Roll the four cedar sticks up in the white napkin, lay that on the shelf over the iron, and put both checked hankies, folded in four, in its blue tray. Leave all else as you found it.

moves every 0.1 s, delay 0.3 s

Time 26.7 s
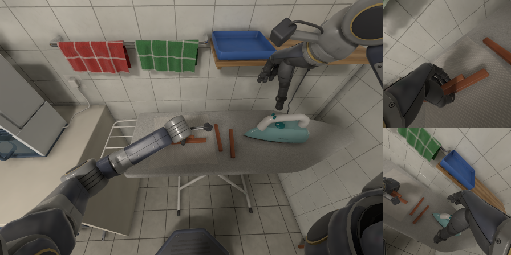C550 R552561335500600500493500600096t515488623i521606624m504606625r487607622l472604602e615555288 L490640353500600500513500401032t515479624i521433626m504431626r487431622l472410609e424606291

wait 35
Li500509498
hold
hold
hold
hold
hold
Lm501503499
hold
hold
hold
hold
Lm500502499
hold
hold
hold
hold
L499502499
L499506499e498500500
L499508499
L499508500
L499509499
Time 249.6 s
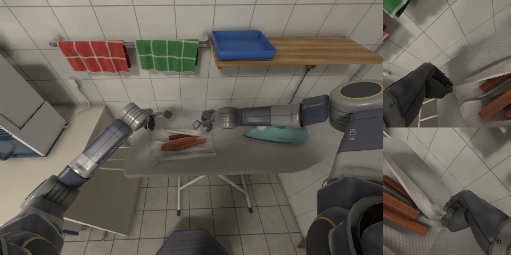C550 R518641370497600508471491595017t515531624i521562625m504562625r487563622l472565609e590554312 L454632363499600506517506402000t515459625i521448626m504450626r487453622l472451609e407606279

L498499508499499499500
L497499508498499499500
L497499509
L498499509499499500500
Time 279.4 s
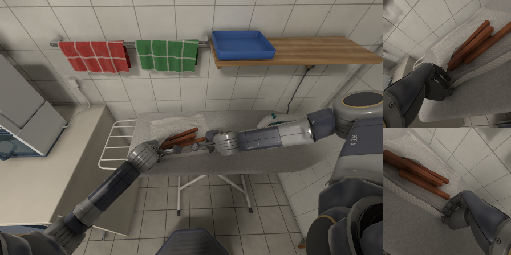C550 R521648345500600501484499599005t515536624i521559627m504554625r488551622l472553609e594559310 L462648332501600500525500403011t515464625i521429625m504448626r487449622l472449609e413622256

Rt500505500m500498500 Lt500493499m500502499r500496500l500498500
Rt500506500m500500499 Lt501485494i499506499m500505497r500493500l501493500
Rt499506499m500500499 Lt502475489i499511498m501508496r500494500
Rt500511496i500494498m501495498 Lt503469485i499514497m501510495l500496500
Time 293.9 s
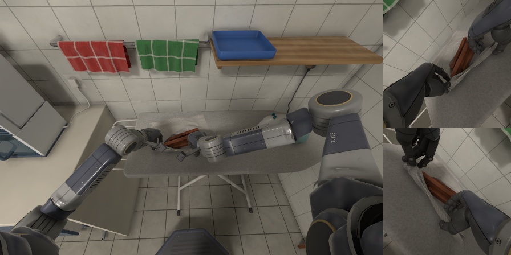C550 R502647342497600508463491593031t515523624i521568626m505569625r488569622l473571609e584562315 L462638339500600500475500403000t517445621i521432625m505460622r487447622l472445609e403614261

R505501501500501500500t500507499i500495499m500499500
R508501501500502500500t501515496i499491497m500497499
R509501500t502519495i499489497m500495499r500494500l500494500
R509501500499502500500t500496501i500504501m500501501r499500500l500500501 L500499499
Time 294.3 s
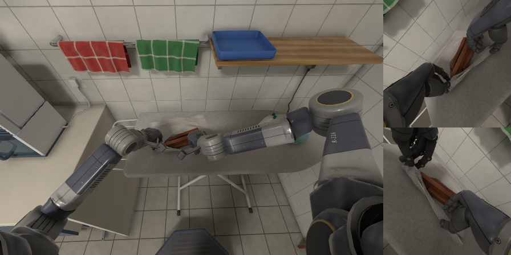C550 R503647344497600509463491593025t515526624i521566625m504566625r488566622l473569609e584562315 L462638339500600500475500403000t517445621i521432625m505460622r487447622l472445609e403614261

R509500500r500502500l500501500
R509499499500501500500
R508499499501501500500t499494501
R508499500500502500500
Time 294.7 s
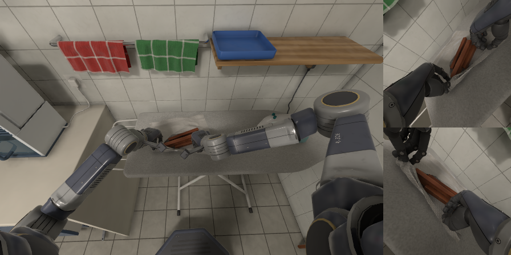C550 R506647344497600508466491594011t516536622i521561624m504564625r487564622l472567609e586561313 L462638339500600500475500403000t517445621i521432625m505460622r487447622l472445609e403614261

R508499500
R507499500500501500500t500500501
R505499499
Rt500501500
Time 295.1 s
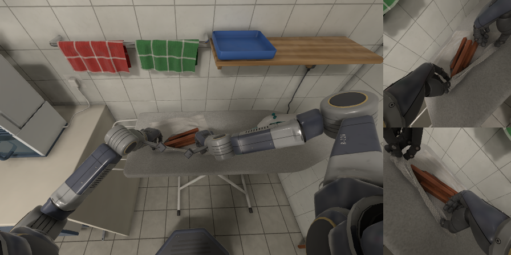C550 R510647345497600508468492594023t515527624i521565625m504566625r488567622l472568609e589561312 L462638339500600500475500403000t517445621i521432625m505460622r487447622l472445609e403614261

R500500499
hold
hold
hold
R500496498 L500500500497501501500
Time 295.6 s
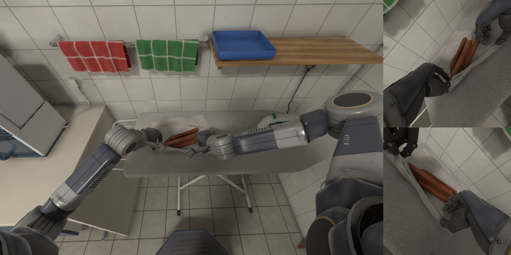C550 R512647345497600508468491595022t515528624i521565625m504566625r488567622l472568609e591560311 L462638339500600500475500403000t517445621i521432625m505460622r487447622l472445609e403614261

R499493496 L500499500493501502500
R498492496 L501499501492500502500
R496493495 L501499501493500502500
R494493495 L500498501493500502500
R491492495 L500498500492500502500
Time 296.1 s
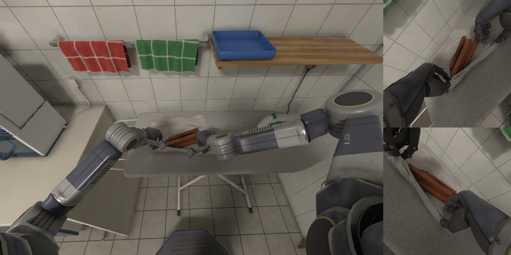C550 R512646344497600508469491595022t515528624i521565625m504566625r488567622l472568609e591559311 L462638339499600495475495403000t517445621i521432625m505460622r487447622l472445609e403612264

R488492495500501500500 L500499500492500502500
R486493496 L501499501493500502500
R486495496500501500500 L501499501493500503500
R486496497 L500499500492500503500e502488517
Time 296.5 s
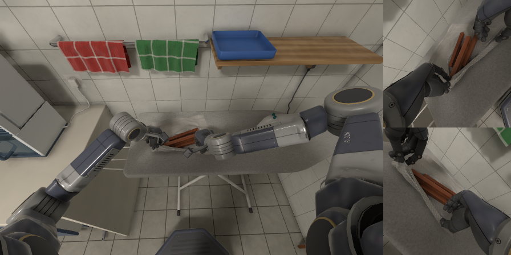C550 R509643342497600508469491595022t515528624i521565625m504566625r488567622l472568609e589558312 L462638339496598483475482405000t517445621i521432625m505460622r487447622l472445609e403608272

R487498497 L500499500492500502500
R488499498501501500500e488506505 L501499500493500502500
R488500499e490509504 L501500500493500502500
R488500498e488507504 L501500500493500502500
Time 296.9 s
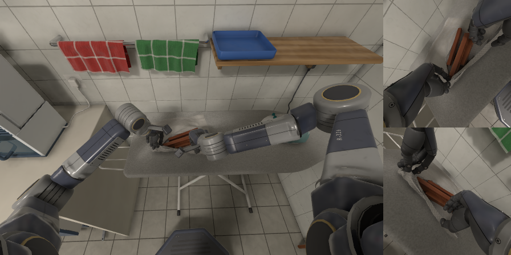C550 R503640341497600508470492595022t515528624i521565625m504566625r488567622l472568609e584558315 L462637339492595471476470408000t517445621i521432625m505460622r487447622l472445609e404604279

R489500498 L500499500495500501500
R490499499500501500500
R493499499
R495500498
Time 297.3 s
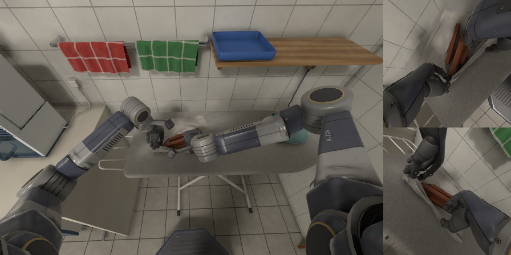C550 R497641340497600509471491595022t515528624i521565625m504566625r488567622l472568609e579561317 L462638339489591460477459412000t517445620i521432625m505460622r487447622l472445609e406601284

R498501499
R500503500 L501500499
R500505500
R500506499
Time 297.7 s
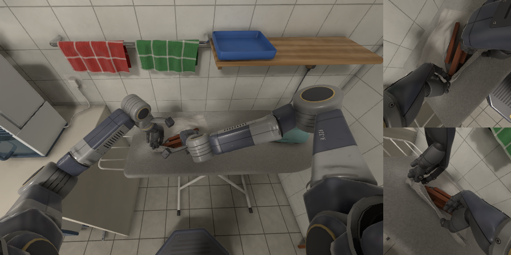C550 R494641340498600509472491595022t515528624i521565625m504566625r488567622l472568609e575562318 L462637339489590459477457412000t517445620i521432625m505460622r487447622l472445609e407600285

R500507499
R500508499
R500509499
R500509499
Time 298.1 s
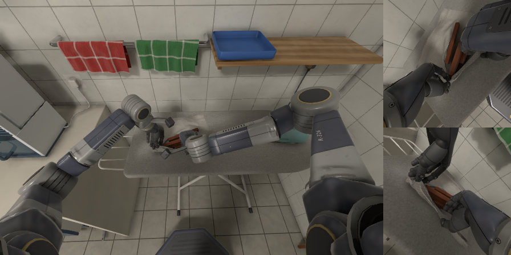C550 R493643340498600509472491596022t515528624i521565625m504566625r488567622l472568609e574563318 L462638339489591459477458412000t517445620i521432625m505460622r487447622l472445609e407600285

R500505500
R501502499
R501502499
Rm500502501
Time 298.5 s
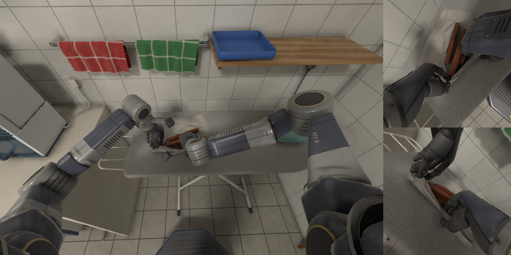C550 R493647341497600509472491595022t515528624i521565625m504565625r488567622l472568609e574566318 L462637339489591459477458412000t517445620i521432625m505460622r487447622l472445609e407600285

hold
hold
Rm500503501
L501499500
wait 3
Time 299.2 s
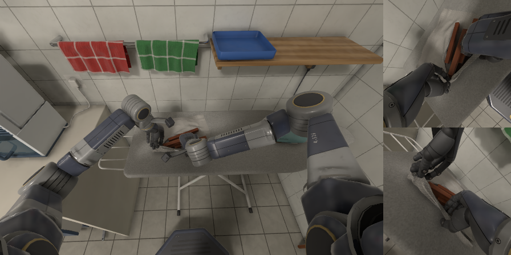C550 R493647341497600509472490595022t515528624i521565625m504565625r488567622l472568609e574566318 L462638339489591459477458412000t517445620i521432625m505460622r487447622l472445609e407600285

R501501500t500505500i500495500m500496500r500495500l500495500
R501501501500501500500
R501501501t500502500i500498500m500498500r500495500l500495500
R501501501500502500500t501510497i500495498m500498499r500494500l500495500
R501501501501502501500t502519493i500490496m500495498
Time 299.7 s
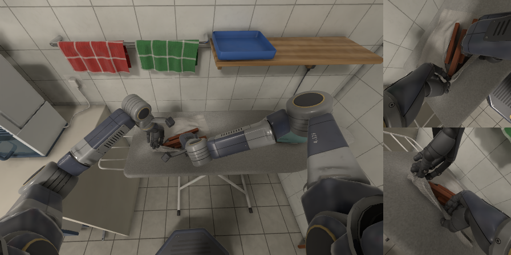C550 R493647341497600510472490595018t515530624i521563625m504564625r488564622l472565609e574566318 L462637340489591459477458412000t517445620i521432625m505460622r487447622l472445609e407600285

R502501501t502522491i499489496m500494498
R502501501501501500500t501514495m500496499
Rt501509496i499494498m500499500r500499500l500499500
R501500500500501500500t501506498i500494498r500498500l500498500
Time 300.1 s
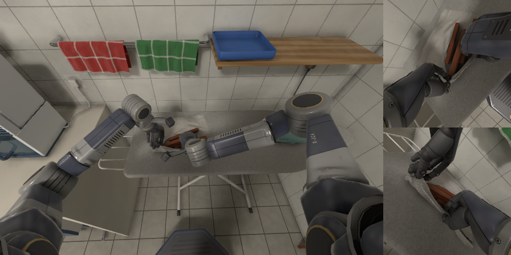C550 R493647342497599511474488596000t516543621i521556623m504559623r488558622l472560609e573567318 L462637339489591459477458412000t517445620i521432625m505460622r487447622l472445609e407600285

Rt501502500i500495499m500501501
Rt501499501i500497500
Rt500497502m500502502r500499500l500499500
Rt500496502i500498500r500499500l500498500
Rt500496502i500499500r500498500
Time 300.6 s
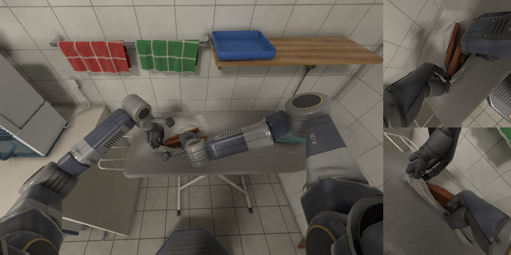C550 R493647342497599512475488596000t515545620i521558624m504557623r488556622l472558609e573567318 L462637339489591459477458412000t517445620i521432625m505460622r487447622l472445609e407600285

Rt500497501
R500501499l501499500
Rr500499500
Rt501506498i500496499m500498500
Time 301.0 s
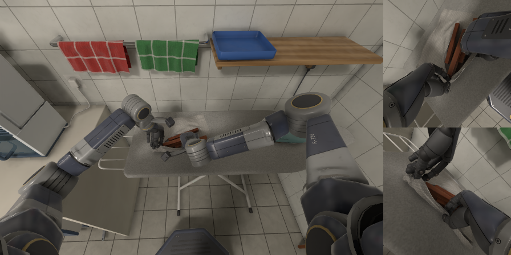C550 R493647343497599512475488596002t515540623i521556625m504558625r488554622l472556609e573567318 L462637339489591459477458412000t517445620i521432625m505460622r487447622l472445609e407600285

Rt502516494i500492497m500495498
Rt503523489i500488495m500493497
Ri499488495l500499500
Rt503519491
Rr500499500
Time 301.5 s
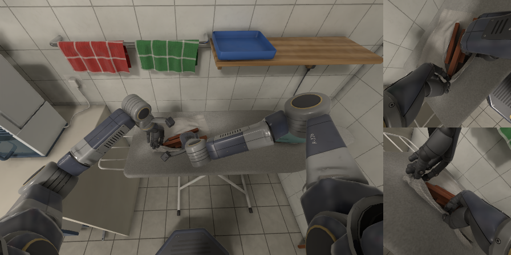C550 R493647343497599512475487596000t515542622i521555624m504556624r488553622l473555609e573567318 L462637339489591459477458412000t517445620i521432625m505460622r487447622l472445609e407600285

Rm500497499
hold
Ri500486494
Rm501496499l500499500
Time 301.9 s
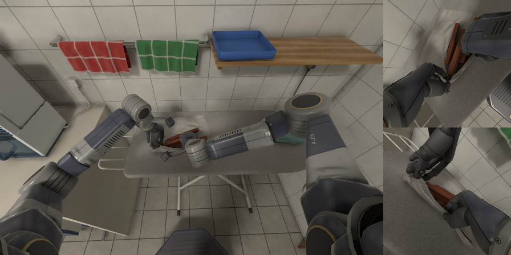C550 R493647342497599512475488596000t515546621i520556625m504554623r488552622l473554609e573567318 L462637339489591459477458412000t517445620i521432625m505460622r487447622l472445609e407600285

hold
hold
Rr500499500
Rt502518491
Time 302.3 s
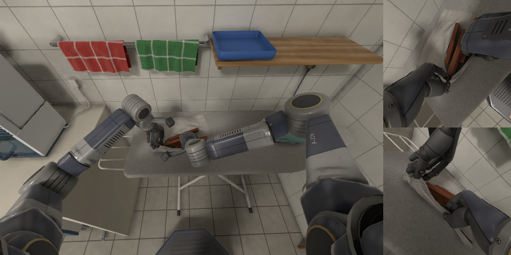C550 R493647342497599512475488596000t516546621i522555625m504554623r488552622l473554609e573567318 L462637339489591459477458412000t517445620i521432625m505460622r487447622l472445609e407600285

R500497500 L500499500
R500494500499499500500 L500500501499500500500
R500492501498499500500 L500500501498500501500
R500492502 L500499501498500501500
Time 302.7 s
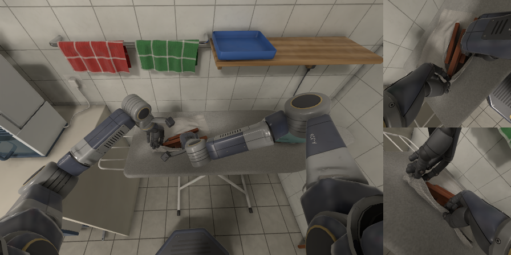C550 R493647342497599512475488596000t516546621i523555625m504554623r488551622l473553609e573567318 L462637339489591459477458412000t517445620i521432625m505460622r487447622l472445609e407600285

R500492502499499499500 L500499502
R500492503498499499500 L500500502498500500500
R500492504498499500500 L500500502498500501500
R500493505499499500500 L501500502498500501500
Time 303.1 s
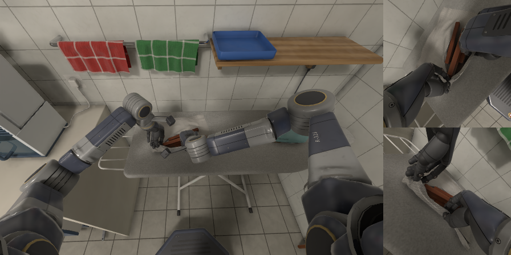C550 R493644343497599510474490596000t516546621i523555625m505554623r488551622l473553609e574565318 L462637340489589457477455413000t517445620i521432625m505460622r487447622l472445609e408599287

R500494505499499500500 L501500502498500500500
R500494505499499500500 L500500501498500500500
R500495505498500499500 L500499501499500501500
R500497504 L500499501499500501500
